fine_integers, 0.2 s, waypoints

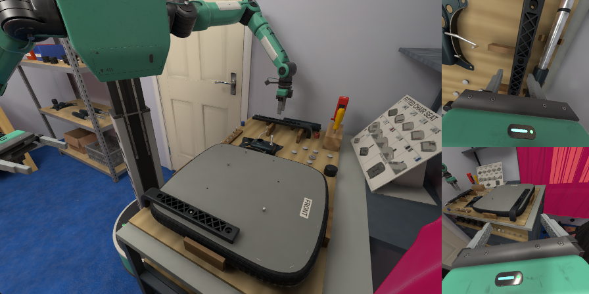R 291 -316 229, 63 73 -26, 76 -65 -1, 110. L 309 678 144, 0 0 -100, -40 92 -1, 54. Base. Camera 947 -195 523, -70 51 -51, 59 80 -1
29084,-31580,22899,-19659,-8913,-14941,11000,30875,67789,14379,-6408,30729,-81,5419,0,0,0

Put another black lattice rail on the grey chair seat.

29147,-31609,22878,-19567,-8961,-14914,11000,30492,69010,12760,-6144,30718,5,5419,16,-20,-5
